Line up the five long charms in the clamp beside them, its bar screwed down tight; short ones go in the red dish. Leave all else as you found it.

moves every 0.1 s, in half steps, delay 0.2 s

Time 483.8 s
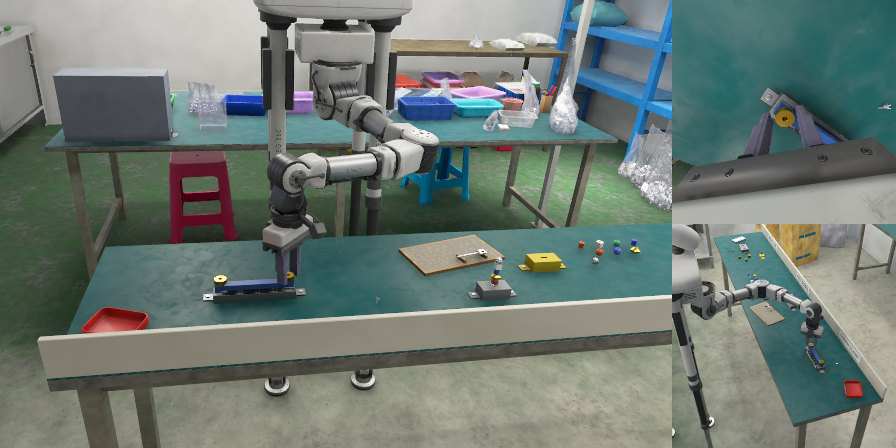C526 R481654492500600501457501409034e549600549

R500500500501384499500
R500500500501424499500
R500500500500476500500
R500500500500542500500
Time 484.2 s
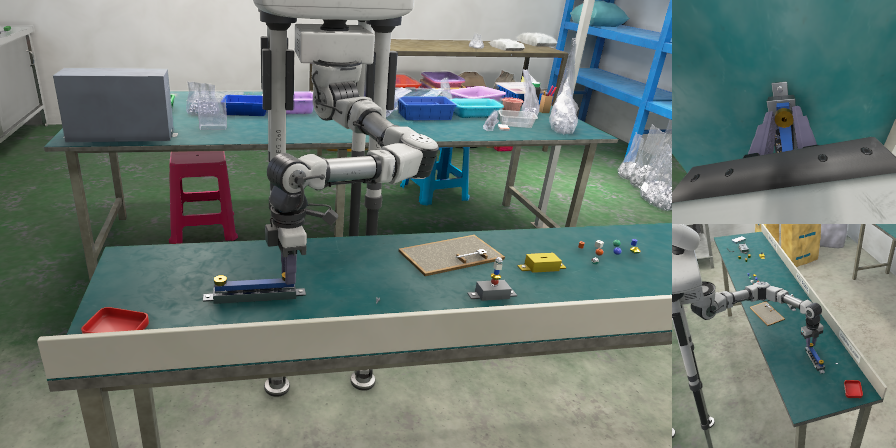C526 R481654492500600501537501407024e549603550

R500500500500592500500
R500500500500618500500
R499500501500624500500e499494499
R499500501500624500500
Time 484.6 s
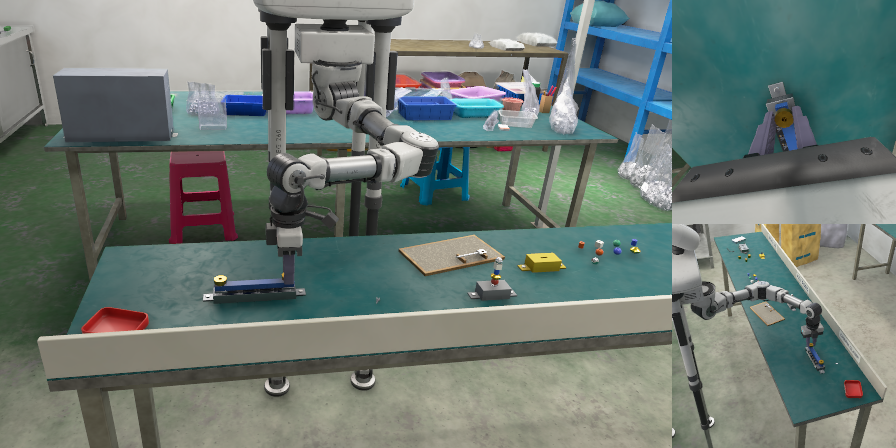C526 R481654492500600501503501400024e549602549

R500500503500624500500
R500500503500624500500
R500500503501624499500
R500500503501626499500
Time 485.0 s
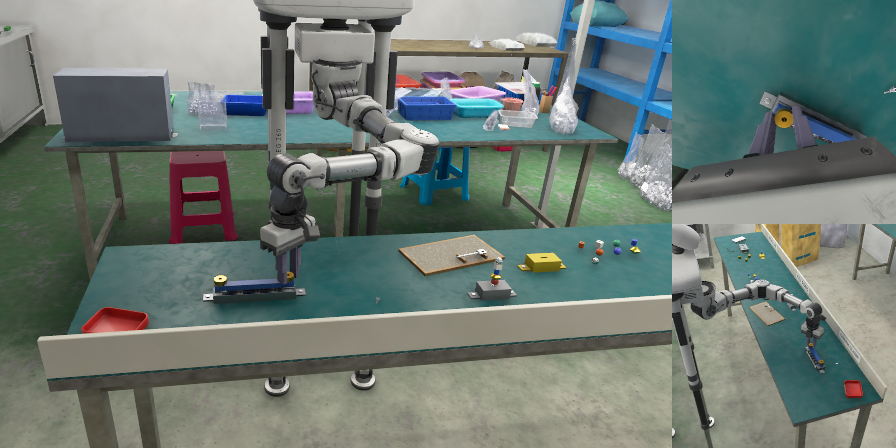C526 R481654492500600501426501432024e549600549

R501500504500626500500
R501500504500624500500e504494502
R501500504501624499500
R501500504501624499500
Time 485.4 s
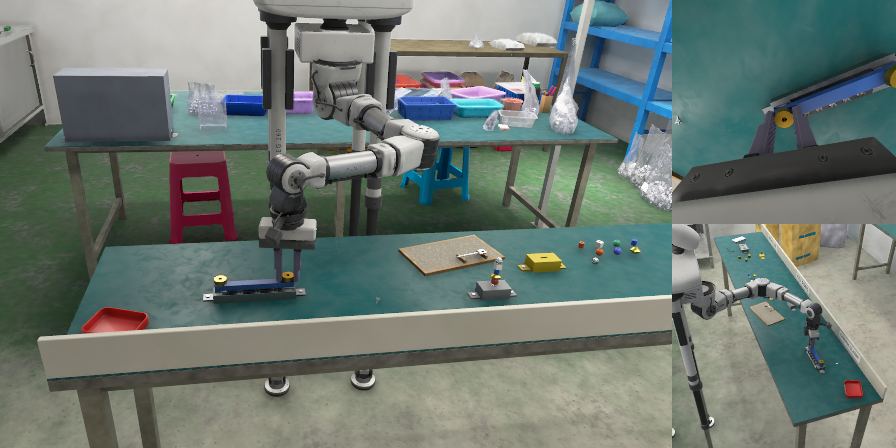C526 R480654492500600501401500512024e549597549

R503500503500624500500
R503500503500624500500e500500500
R503500503500624500500
R504500502500624500500
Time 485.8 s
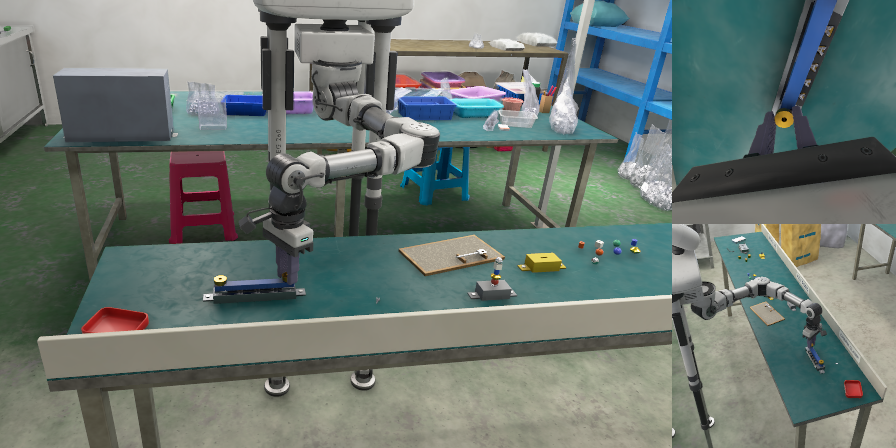C526 R480654492500600501444499583024e549596549

R504500502499624499500
R504500502499624499500
R504500502500624500500
R504500502500624500500e500500500
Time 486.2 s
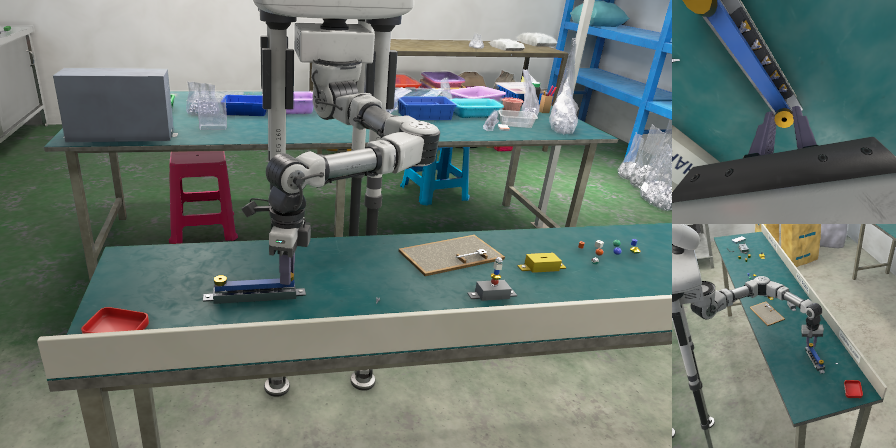C526 R480654492500600501526499597024e549595549

R503500500500624500500
R504500499500624500500
R504500499500616500500
R503500500500576500500
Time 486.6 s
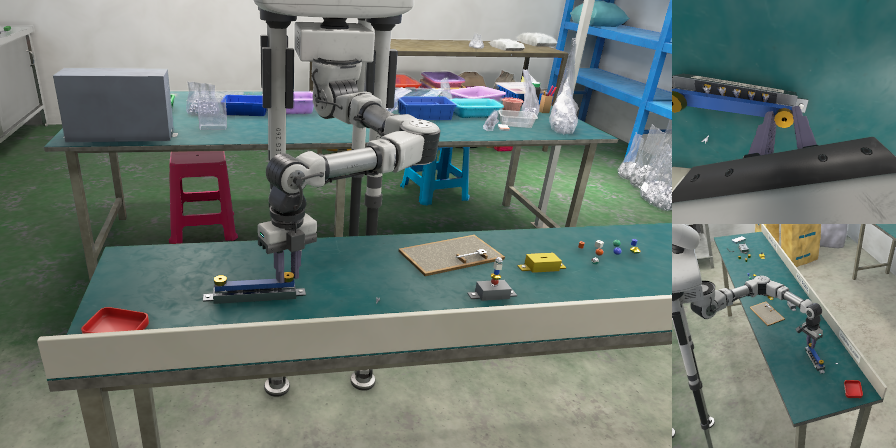C526 R480654493500600501590499543024e549594549

R501500499500532500500
hold
hold
R501500499500546500500
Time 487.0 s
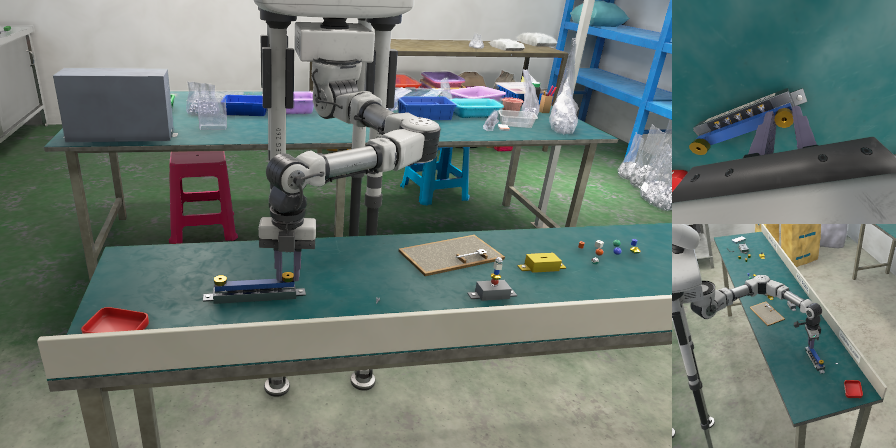C526 R481654493500600501600500501024e549593549

R501500499500582500500
R501500499500570500500
hold
hold
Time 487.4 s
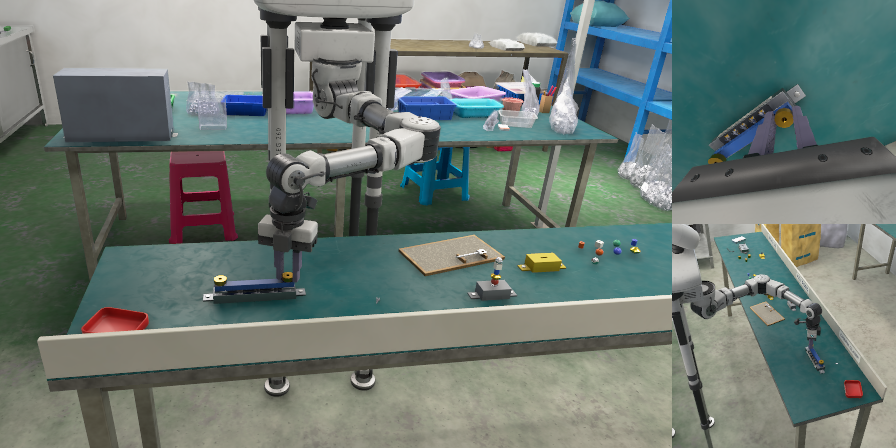C526 R481654493500600501595500468024e549593549

hold
R500500500500548500500
R500500500500584500500
R500500500500570500500
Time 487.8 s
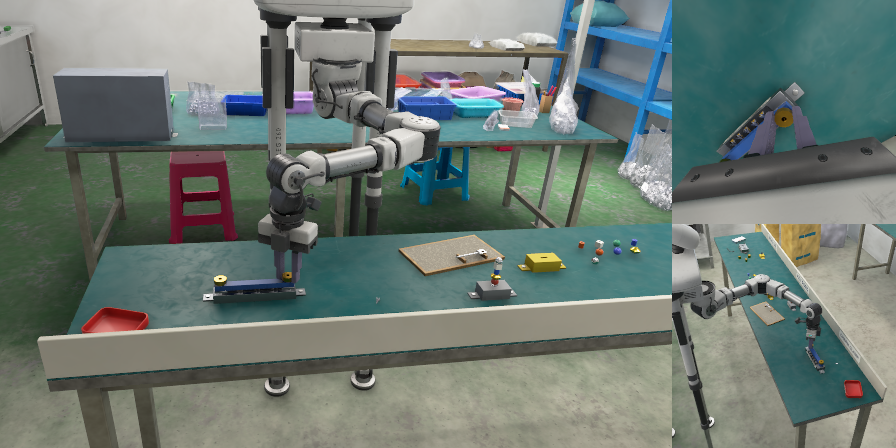C526 R481654493500600501592500462024e549592549

R500500500500532500500
hold
hold
R500500500500506500511
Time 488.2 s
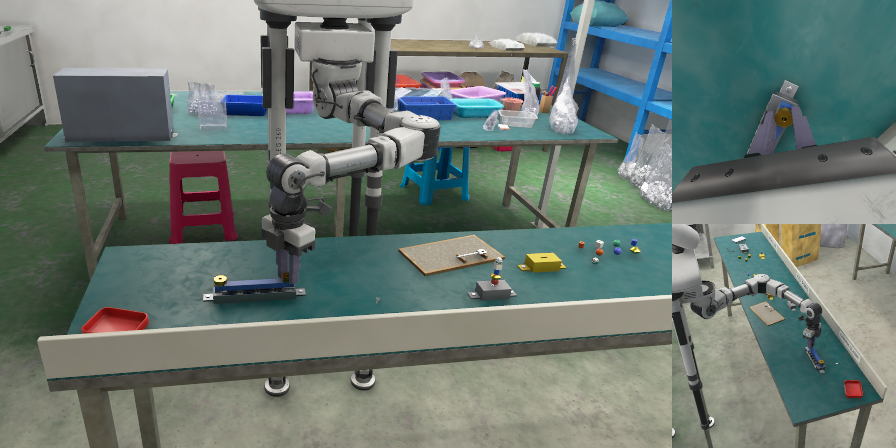C526 R481654493500600501572501431023e549592549

hold
hold
hold
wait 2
R500500500500494500500
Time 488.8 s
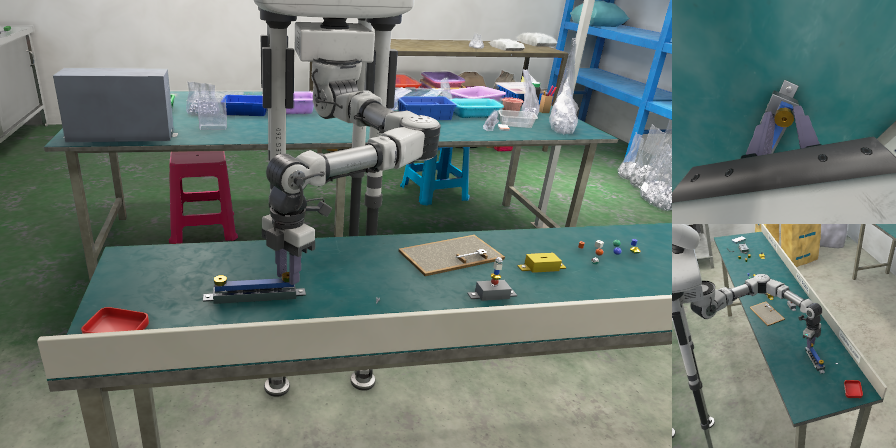C526 R481654493500600501571501430034e549592549

R500500500500456500500
R500500500499416499500e501506501
R500500500499392499500
R500500500500388500500
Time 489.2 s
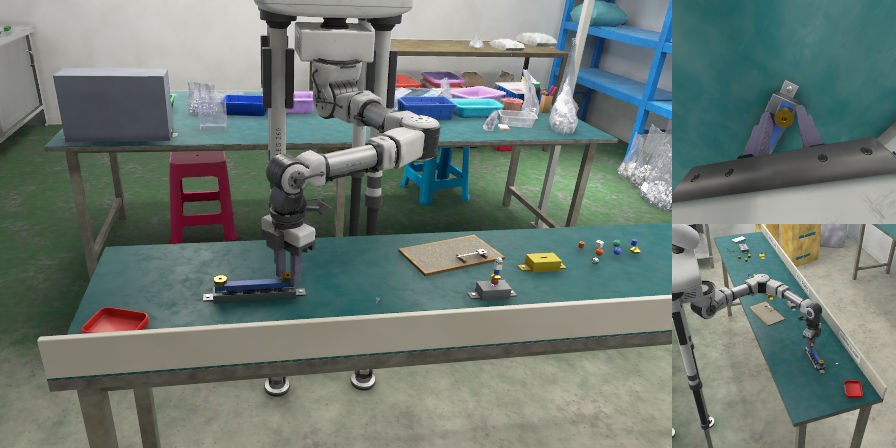C526 R481654493500600501578501437034e549592549

R500500500500386500500
R501500501500386500500
R501500501500386500500
R500498500499388501481e500510500
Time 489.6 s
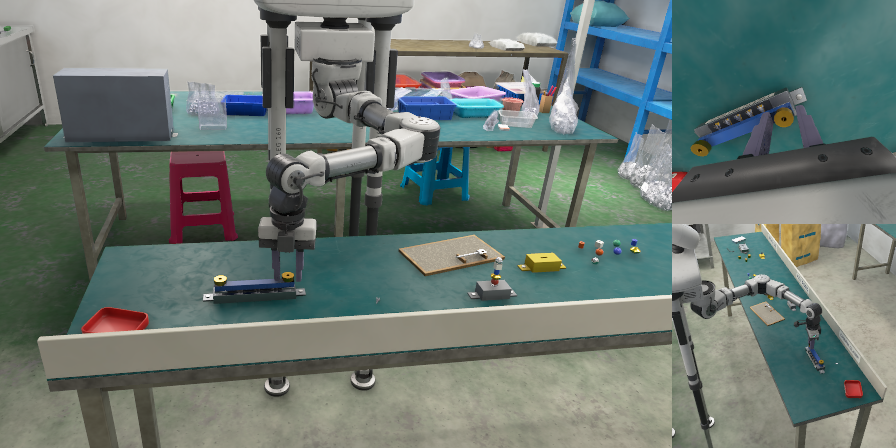C526 R481654492501600501600499508034e549593549

R500498500500388500500
R500500500500394500500
R500500500500430500500
R503500500500476500500
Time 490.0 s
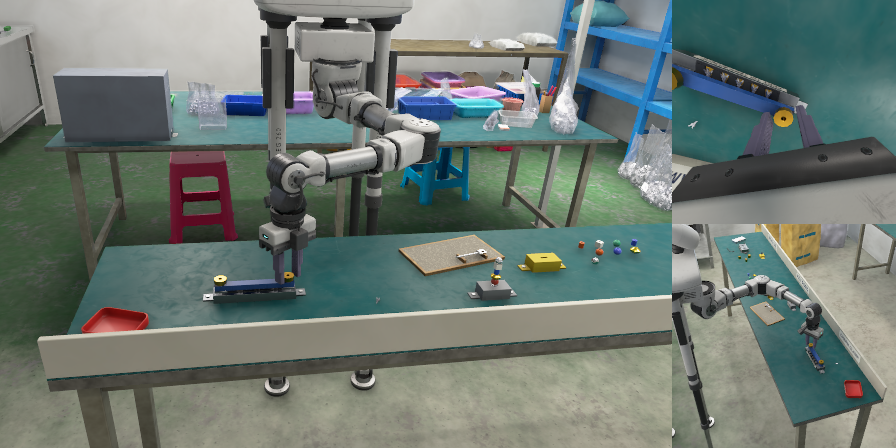C526 R481654493501600501565499576028e549594549

R503500500500536500500
R503500500500582500500
R501500501500608500500
R500500503500610500500
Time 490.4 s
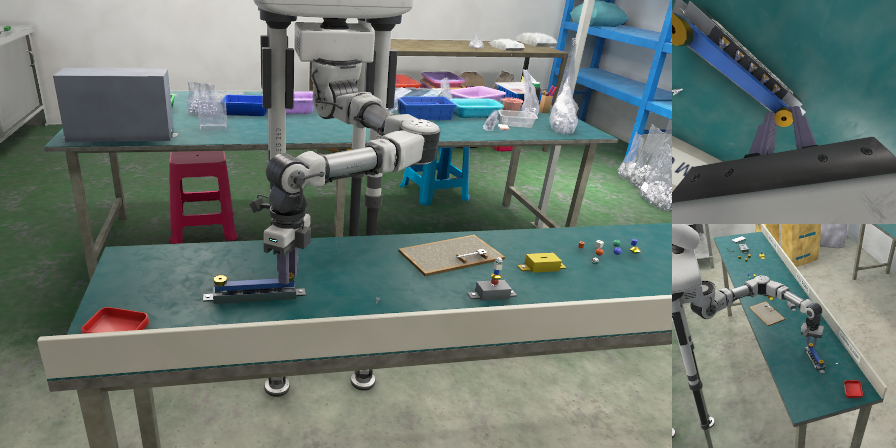C526 R481654492500600501548499588023e549594549

R500500503500578500500
R500500503501540499500
hold
hold
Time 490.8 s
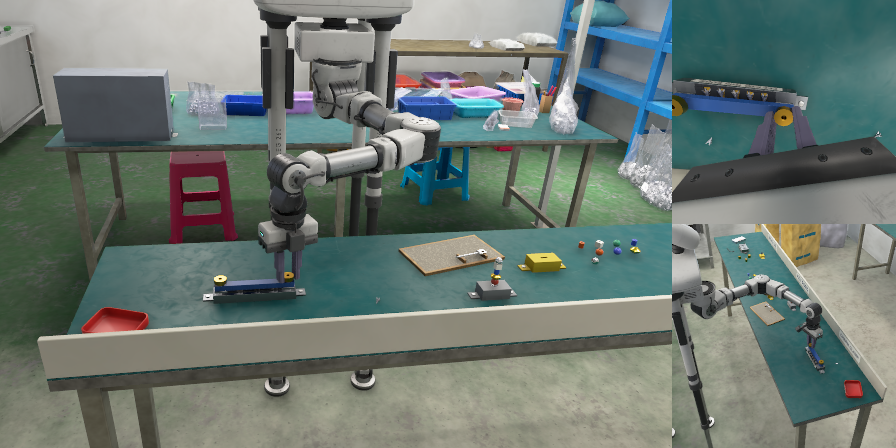C526 R481654492500600501589500545024e549593549

R501500504500552500500e500506500
R501500504500588500500
R503500503501576499500
R501500501500536497500
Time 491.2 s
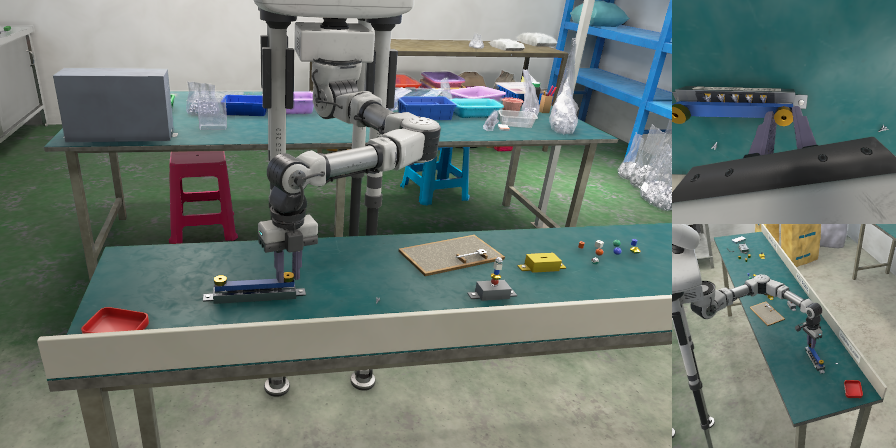C526 R481654492500600501594500533025e549593549

hold
hold
R501500501500504500500
hold
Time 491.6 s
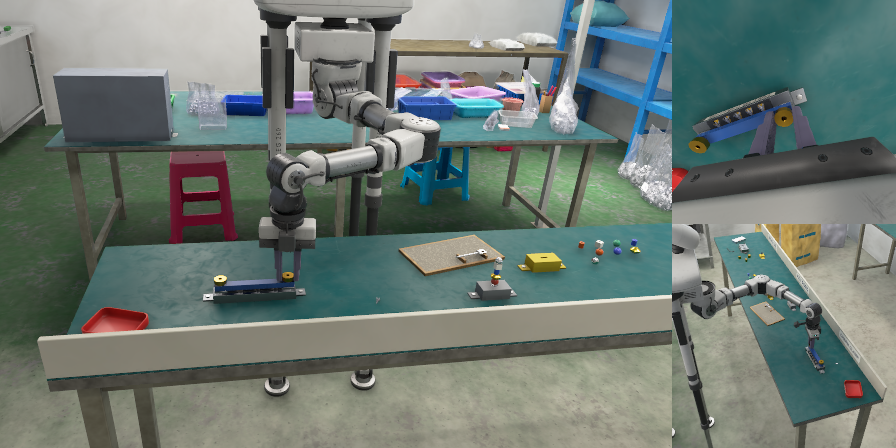C526 R481654492500600501600500502024e549593549

Re496450498
hold
Re489398496
Re486382496
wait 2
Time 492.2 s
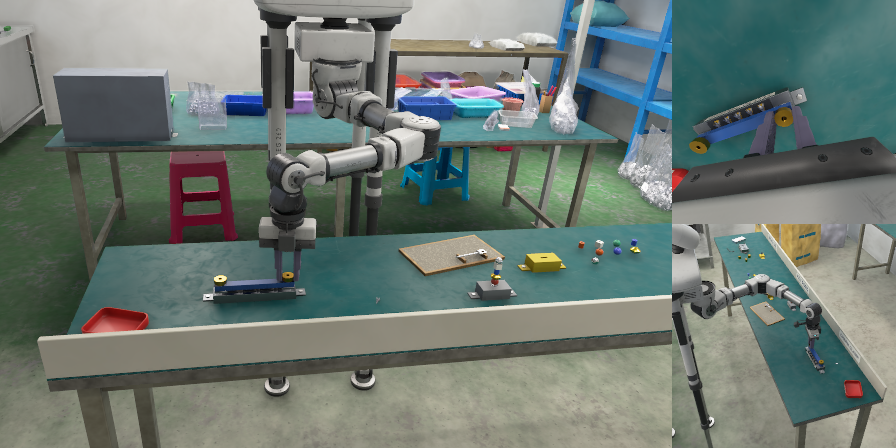C526 R481654492500600501600500501024e549587549

hold
R501500501501502499511
hold
hold
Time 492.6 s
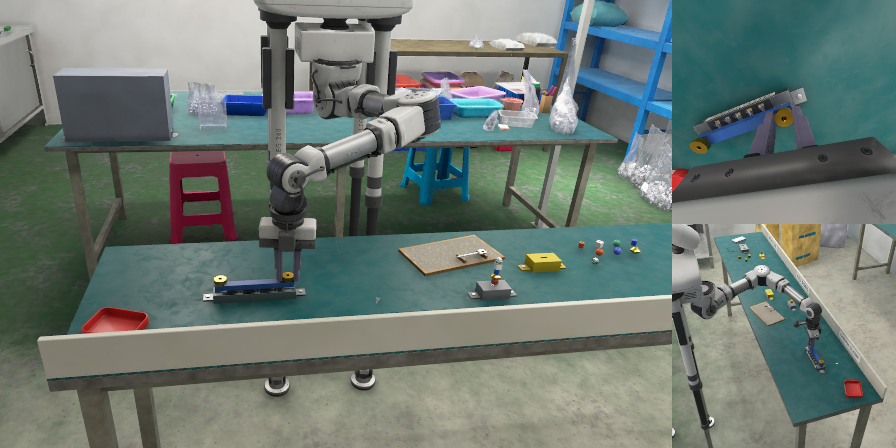C526 R481654492500600501600500501024e548578549

hold
R499496499
R499484499
R504472499497494503484
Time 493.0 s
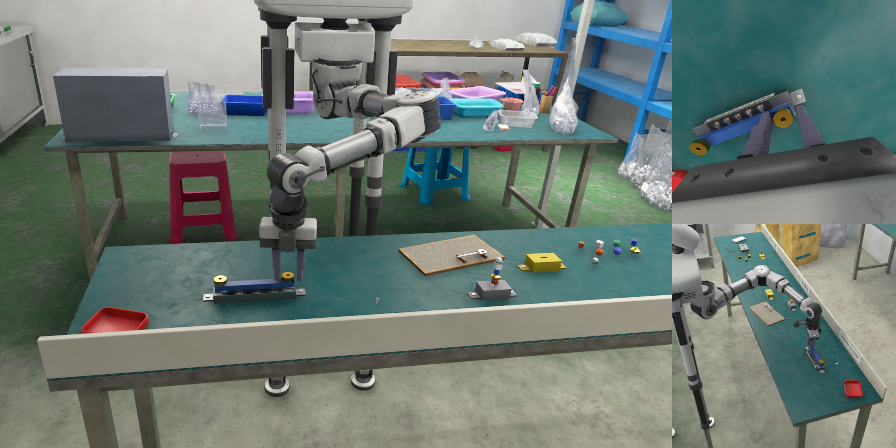C526 R481654493500600501600500500035e548578549

R525462504490466506500
R549460507482436513500
R569468509476414521500
R576476508471404528500
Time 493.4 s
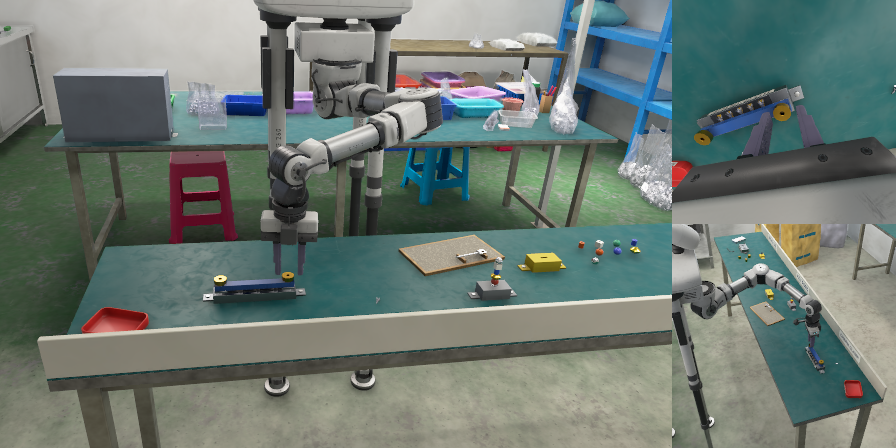C526 R482649493499600498600501508035e550576551

R579486511472398532500
R580488509478398535500
R582492511485398540500
R583494509493400546500
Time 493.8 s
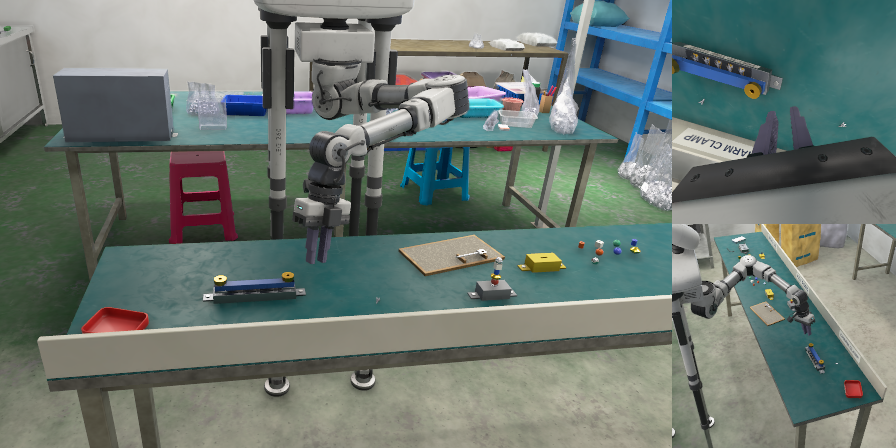C526 R497644494490597476573523564019e568571567

R582496511501402552500
R582498508508406560500
R580502509513410566500
R580506509516416569500
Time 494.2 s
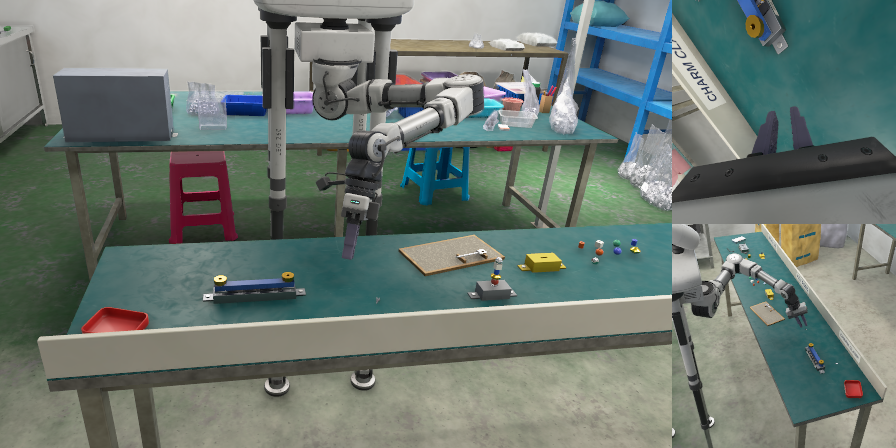C526 R513642497484591461506541591019e582576585

R573508510514422567500
R565510507512434559500
R545512506509452543500
R527514503504472526500
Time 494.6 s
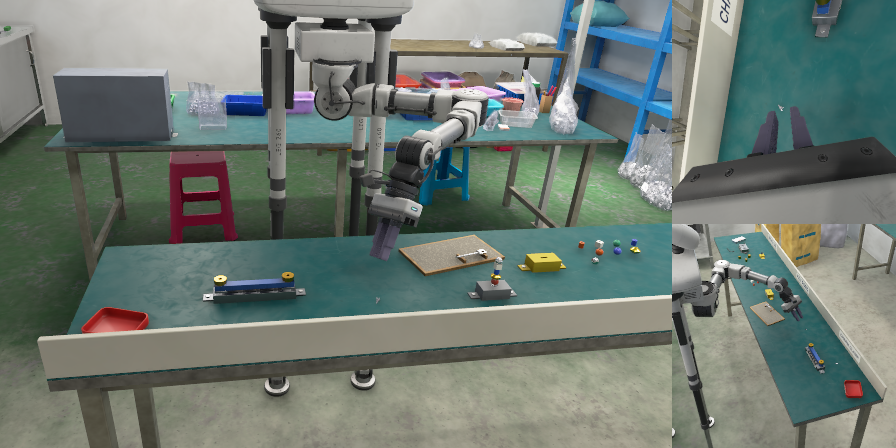C526 R529643498469583455439519577019e590589603

R511510501502488511500e502522517
Re499512501
hold
hold
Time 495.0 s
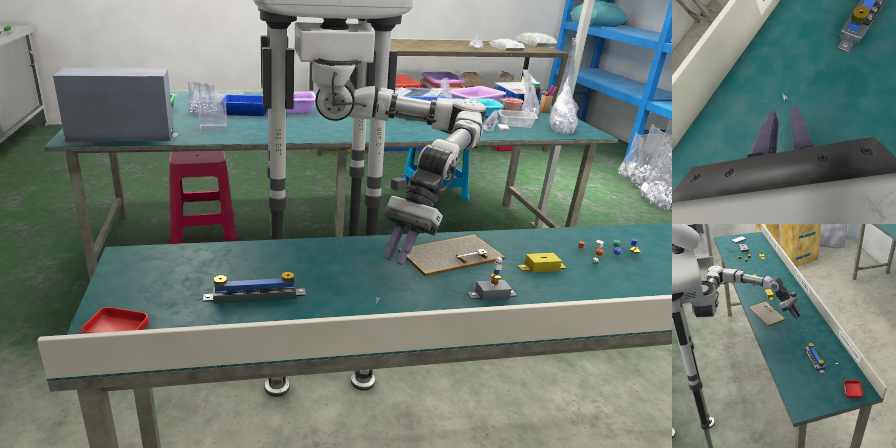C526 R535645499462578450420500560019e591597612

hold
R493506495500496500500
R488514489500492500500
R476532479500488500500
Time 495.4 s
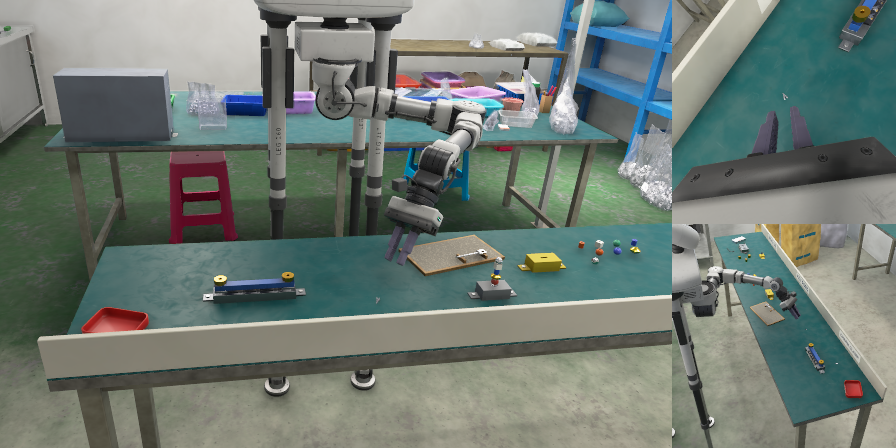C526 R535645499462578450420500560019e591597611

R469546468500486500500
R467554463500490500500
R474554462
R482542471
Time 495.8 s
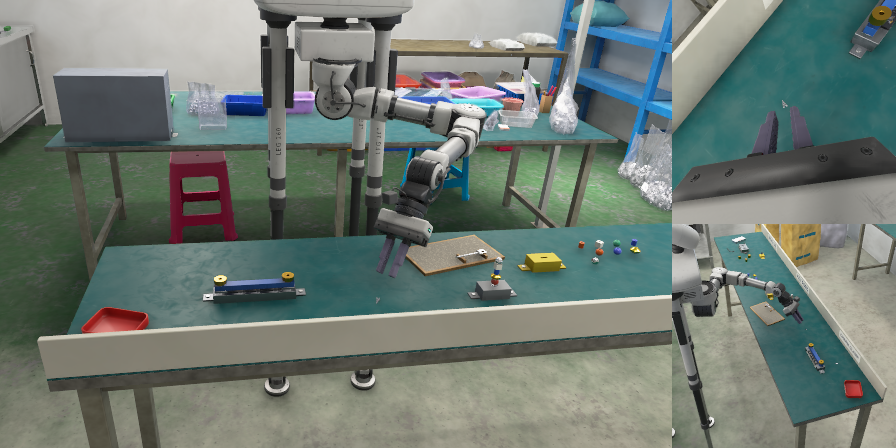C526 R530652494467578447415500553019e590598606

R488528481
R495512491
hold
hold
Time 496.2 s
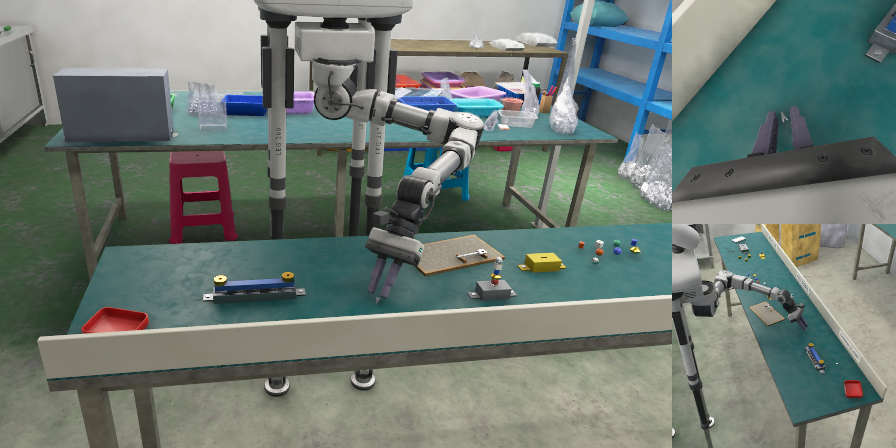C526 R527660489467578447415500553019e587603599

hold
R500504500
R501508499500504500500
R501510499
R501508499
R500506500
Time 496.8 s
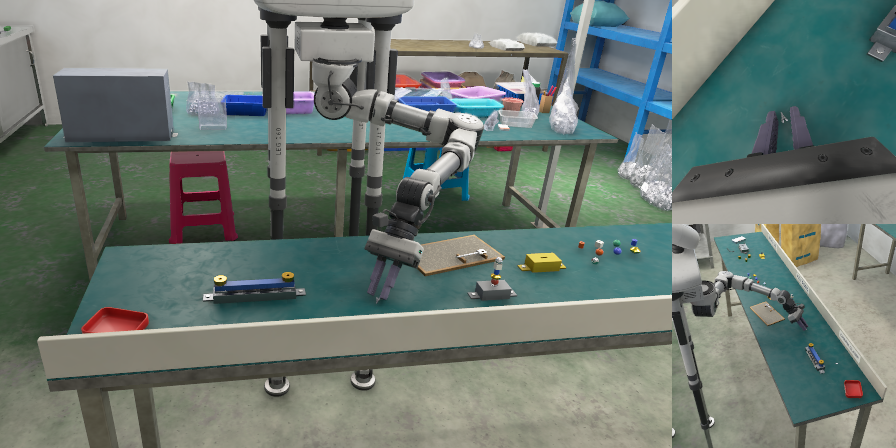C526 R527661489467578447415500553019e587603599

hold
hold
R500500500500500500489
hold
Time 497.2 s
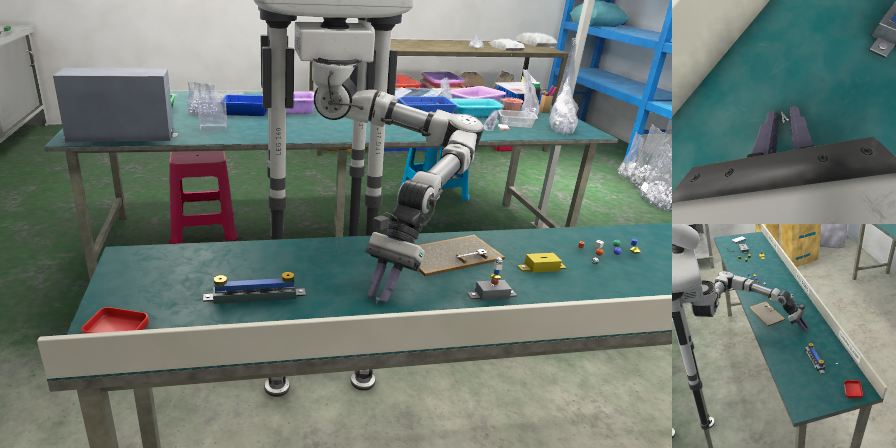C526 R527662488466578447416500554019e587604598

hold
hold
hold
R500500500500500500497
hold
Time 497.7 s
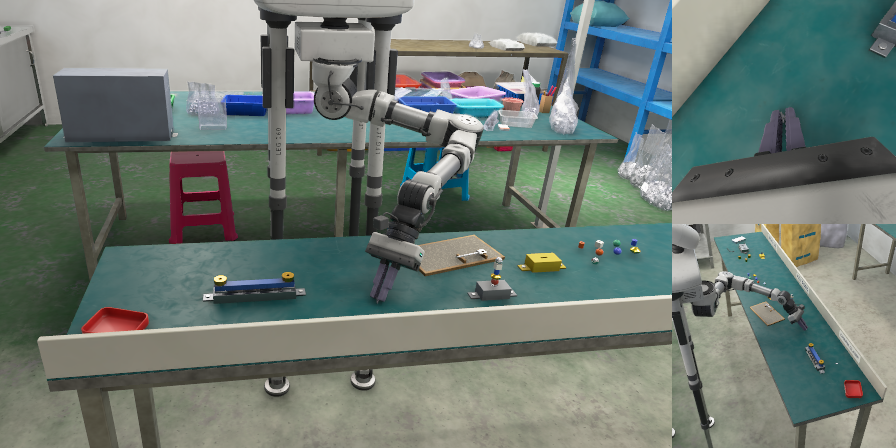C526 R527662488466578447416500554007e587604598

hold
R499486501
R496470501
R479444500499496499500
R455428497499492496500
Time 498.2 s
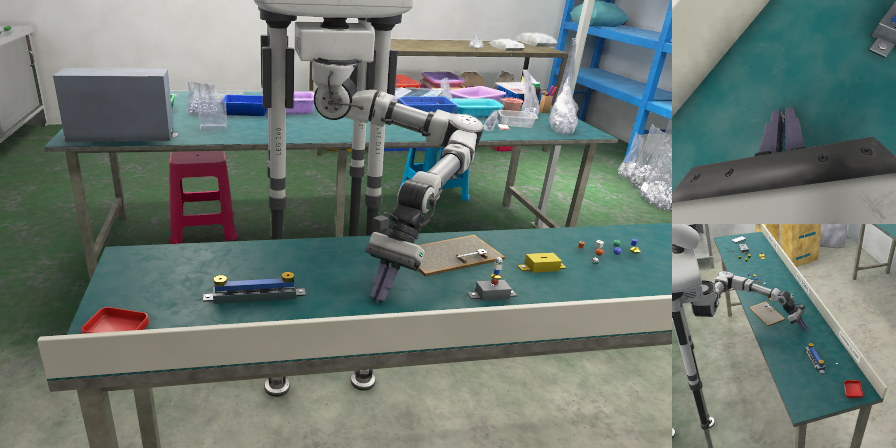C526 R527661489466578447416500554006e587604599

R421430495501486492500
R398444494499482487500
R380462494497478484500
R376476492497476484500
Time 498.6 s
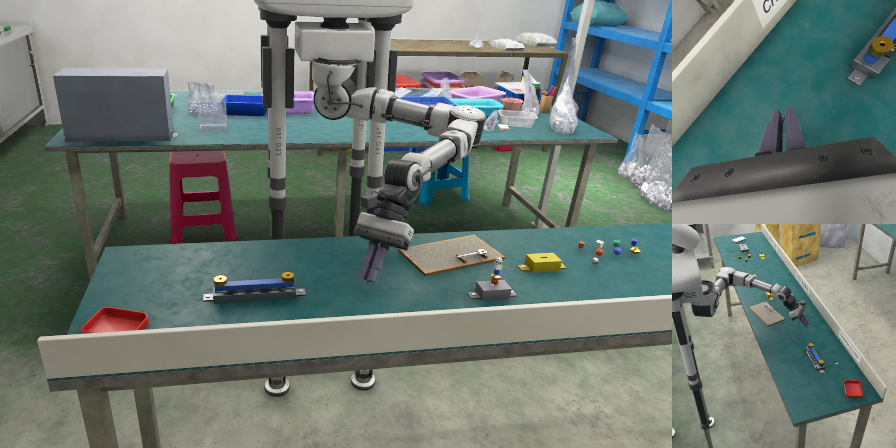C526 R519649488471579446413503549006e586596594

R371490493496478493500
R371496493497480500500
R370500495499484511500
R367500495500486518500
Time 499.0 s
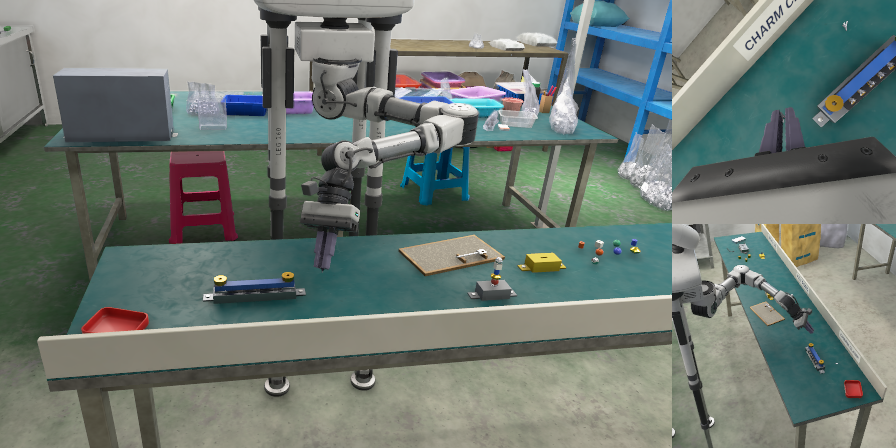C526 R494643487488580441407512536006e575591572

R367502495503488521500
R366500493506488522500
R369500493505486517500
R369500493502484511500
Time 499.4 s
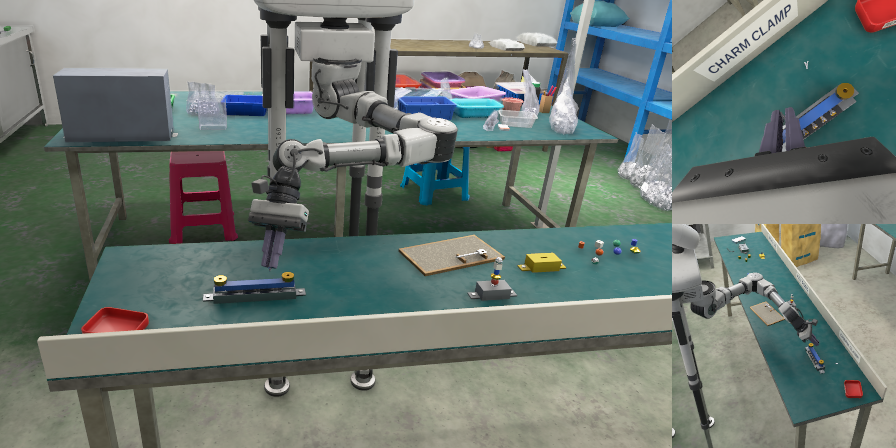C526 R468644486486579440403503526006e559596556

R370500495499482501500
R373500495499480496500e356488443
R383498494498480491500e360482456
R400498495496482493500e370488471
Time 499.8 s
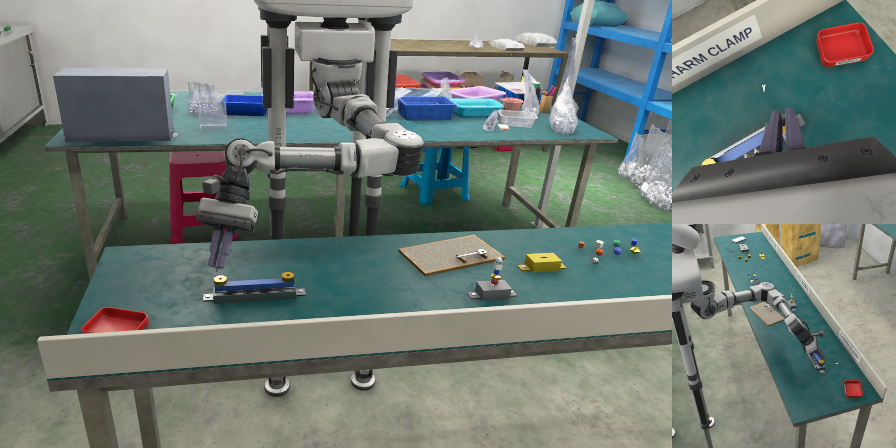C526 R442644484487579440401495515006e536600543

R426498498496488496500e403492484
R453500499499492499500
R480500499
hold
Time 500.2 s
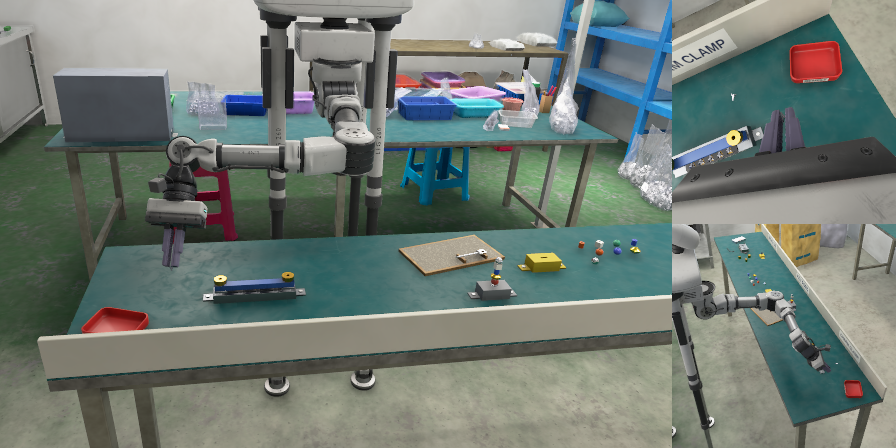C526 R421644483498578438400500503006e510597536

R500500500
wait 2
B504497500
B514490500
B527481500
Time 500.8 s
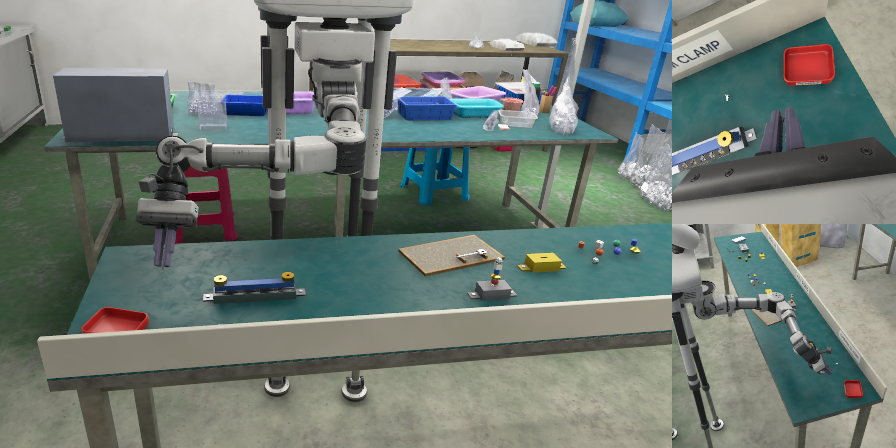C526 R419644483499578438400500501006e507597536

B539473500
B544468500
B543469500
B534475500
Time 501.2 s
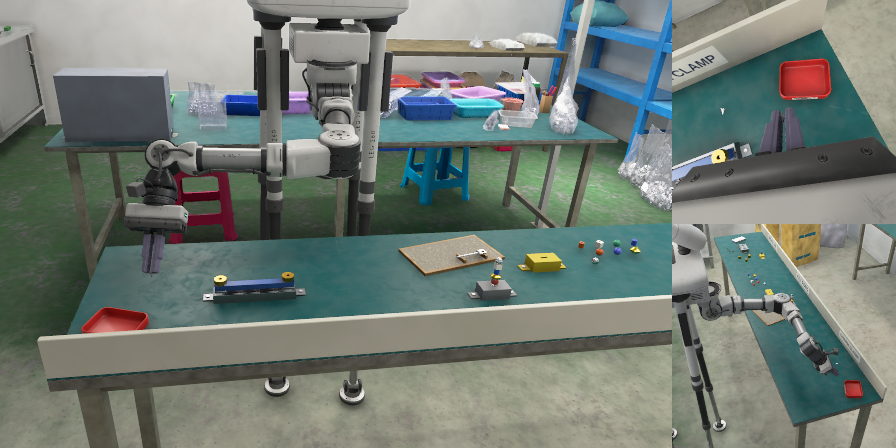C526 R414644473499578438400500501006e502597526

B521485500
hold
hold
hold
